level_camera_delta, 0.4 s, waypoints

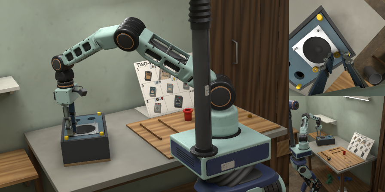R -343 655 1646, 0 100 0, -23 0 -97, 26. Base. Camera 796, -2 31 95, 100 7 0

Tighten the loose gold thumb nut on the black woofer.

R499496501500391500500 B500500500
